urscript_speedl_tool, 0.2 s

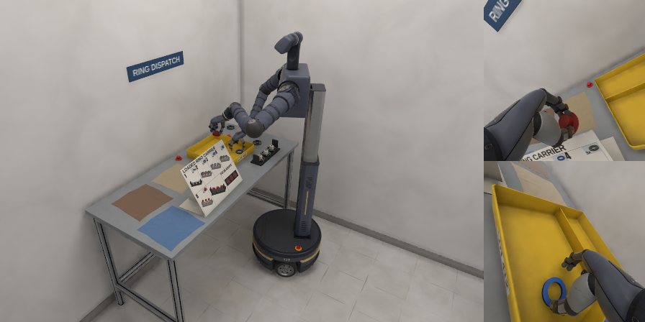R -37 1209 2205, -1 100 -1, -99 -1 -11, 68, tips 15 5 124, 23 88 125, 7 88 125, -10 41 66, -22 39 59. L -157 919 1891, -13 99 5, 92 14 -35, 20, tips 15 -28 124, 24 -61 126, 6 -65 126, -10 -43 56, -22 -42 51. Base. Camera 1246, 0 51 86, 100 0 0

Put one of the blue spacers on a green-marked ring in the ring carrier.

speedl(in_tool([-0.009, -0.052, -0.002, 0.03, 0.01, 0.10]), a=5) # right
rq_move(76) # right
set_thumb([0.000, 0.000, 0.000]) # right
set_index([0.000, 0.000, 0.000]) # right
set_middle([0.000, 0.000, 0.000]) # right
set_ring([0.000, 0.000, 0.000]) # right
set_little([0.000, 0.000, 0.000]) # right
speedl(in_tool([0.000, 0.000, 0.000, 0.00, 0.00, 0.00]), a=5) # left
rq_move(242) # left
set_thumb([0.000, 0.000, 0.000]) # left
set_index([0.000, 0.000, 0.000]) # left
set_middle([0.000, 0.000, 0.000]) # left
set_ring([0.000, 0.000, 0.000]) # left
set_little([0.000, 0.000, 0.000]) # left
set_base([0.000, 0.000, 0.00])
